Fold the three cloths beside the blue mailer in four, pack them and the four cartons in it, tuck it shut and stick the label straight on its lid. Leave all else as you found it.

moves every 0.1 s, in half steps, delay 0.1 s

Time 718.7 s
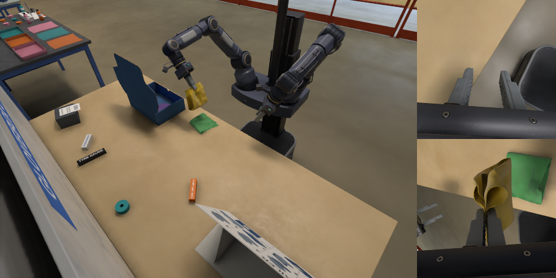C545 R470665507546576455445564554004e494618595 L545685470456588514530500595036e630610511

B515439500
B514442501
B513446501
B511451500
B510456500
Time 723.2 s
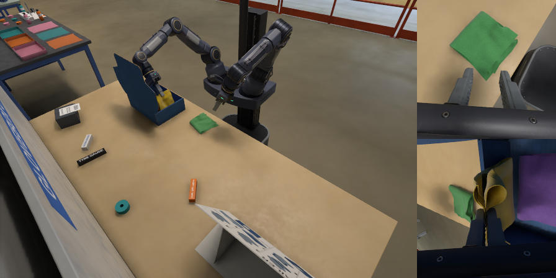C545 R424687524545577454446564555004e439623615 L498685494456588514530500595036e580610536

R493530511
R492526513
R486522515
R483522518
R482522521
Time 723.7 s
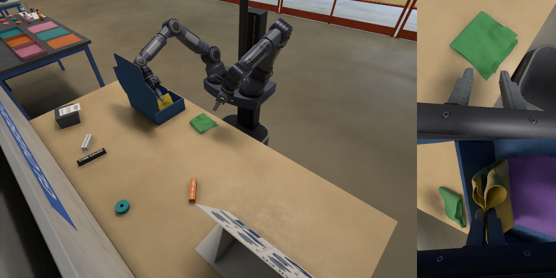C545 R421694527545576454446564554004e437625616 L498685494456588514530500595036e580610536

R482520523
R483520520
R482522521
R482522521
R483520520
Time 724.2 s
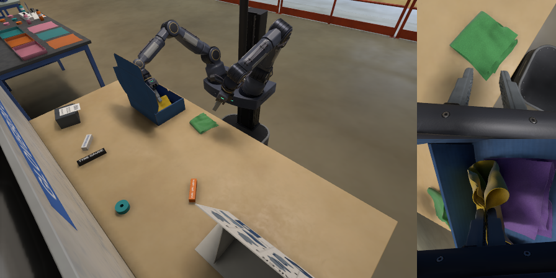C545 R416700532545576454446564554004e434627618 L498685494456588514530500595036e580610536

R483520518
R483522518501500502500
R485522518
R490522514501500502500
R493520511503500501500
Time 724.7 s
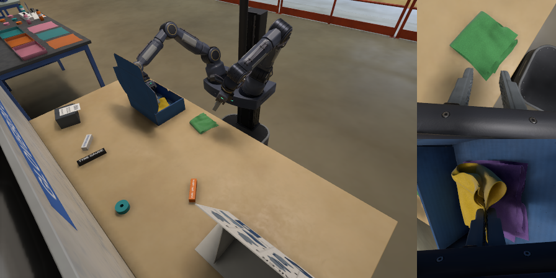C545 R411706537545577454446564555004e432629619 L498685494456588514530500595036e580610536

R497518505
R499514503
R501512502
R501508502
hold
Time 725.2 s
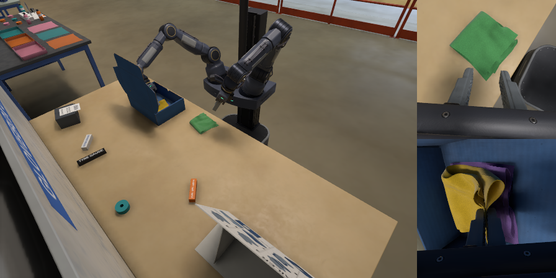C545 R411711538545578455446563555004e430631618 L498685494456588514530500595036e580610536

R503500501
hold
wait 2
R501496502501500502506
R498494501501500504515
R499492503502500506500
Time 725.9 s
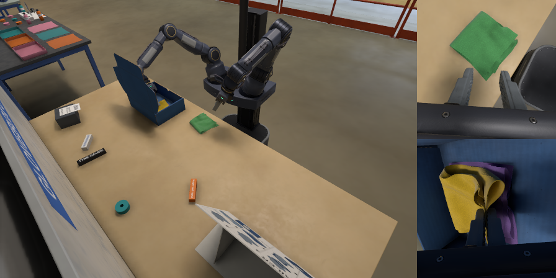C545 R411711538544578456445562556004e430631618 L498685494456588514530500595036e580610536

R499494503504500505514
R501496504503500503500
R501498502503500503500
R499498503503500503500
R499498503503500503500
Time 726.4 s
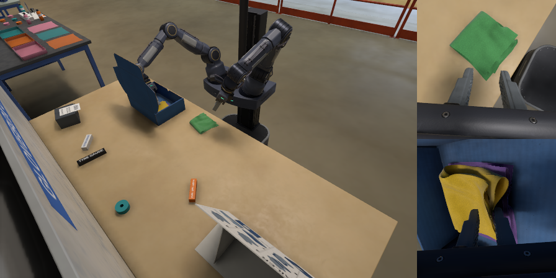C545 R410710538541581458443559557020e432630618 L498685494456588514530500595036e580610536

R499500504503500503500
R499500504503500503500
R497498505504500505500
R494498508506500506500
R493500511509500508500
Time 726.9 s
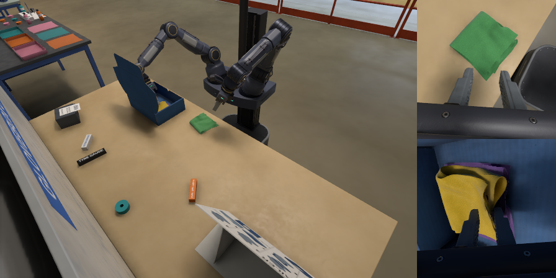C545 R409710539538583460441555559020e433629617 L498685494456588514530500595036e580610536

R491500511510500511500
R489500512511500513500
R488498514513500513500
R486498515513500513500
R487498517513500513500
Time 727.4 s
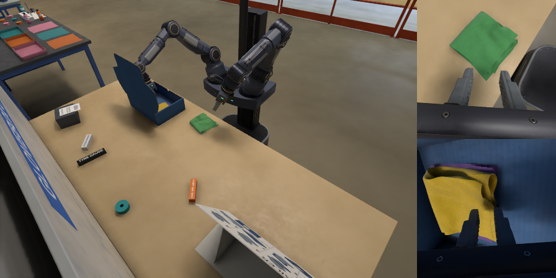C545 R407710542530590469436543564020e436626615 L498685494456588514530500595036e580610536

R488498514513500513500
R489494512513500513503
R491480511513500513500
R493466511512500511505
R497458509509500510500
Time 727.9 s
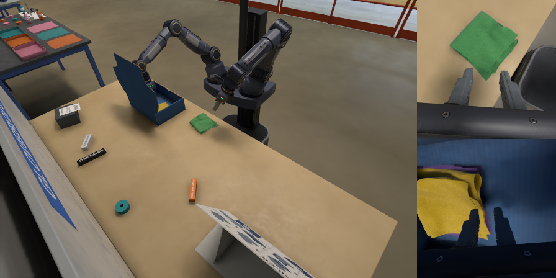C545 R403709545519596480432527568022e440624613 L498685494456588514530500595036e580610536

R498456507507500508500
R501458504506500506500
R505458503506500504504
R509460503504500505500
R511460503503500503500
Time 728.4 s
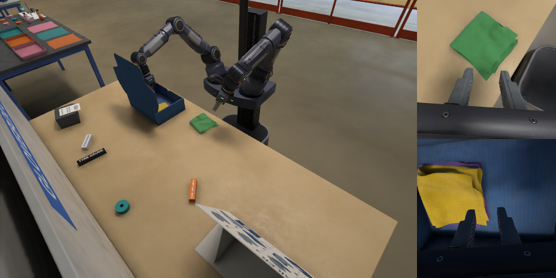C545 R403696546512599487431517570029e445619613 L498685494456588514530500595036e580610536

R511466503503500503500
R509474501503500503500
R509482501
R506488500
hold
